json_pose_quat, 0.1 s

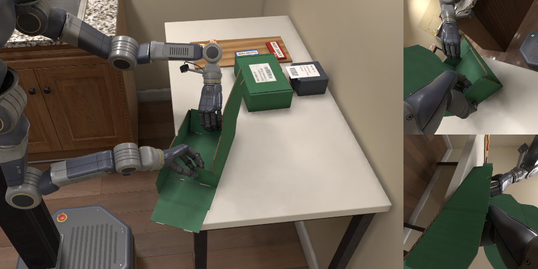R 530 -168 42, 71 -32 -63, 44 90 4, 0, tips 11 40 124, 23 52 126, 4 53 124, -13 52 122, -28 49 109. L 606 45 41, 19 -9 -98, 39 92 -1, 26, tips 15 -29 123, 21 -71 124, 4 -70 124, -12 -69 122, -28 -71 109. Base. Camera 456 -930 973, 9 70 -71, 99 -12 0
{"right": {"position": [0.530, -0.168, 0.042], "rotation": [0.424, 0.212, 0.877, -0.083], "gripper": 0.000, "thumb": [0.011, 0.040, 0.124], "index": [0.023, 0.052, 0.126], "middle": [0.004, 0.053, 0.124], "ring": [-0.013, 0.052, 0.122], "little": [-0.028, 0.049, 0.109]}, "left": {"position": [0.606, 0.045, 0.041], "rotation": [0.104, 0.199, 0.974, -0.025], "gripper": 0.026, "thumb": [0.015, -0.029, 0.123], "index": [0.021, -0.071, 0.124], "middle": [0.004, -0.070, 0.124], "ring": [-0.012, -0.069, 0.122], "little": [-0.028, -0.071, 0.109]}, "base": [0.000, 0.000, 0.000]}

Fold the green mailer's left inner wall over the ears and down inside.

{"right": {"position": [0.530, -0.169, 0.040], "rotation": [0.422, 0.212, 0.878, -0.083], "thumb": [0.015, 0.068, 0.111], "index": [0.019, 0.034, 0.117], "middle": [0.004, 0.047, 0.122], "ring": [-0.012, 0.047, 0.120]}, "left": {"position": [0.607, 0.047, 0.040], "gripper": 0.007, "thumb": [0.016, -0.038, 0.121], "index": [0.021, -0.063, 0.123], "middle": [0.005, -0.064, 0.123], "ring": [-0.012, -0.067, 0.122], "little": [-0.028, -0.069, 0.109]}}
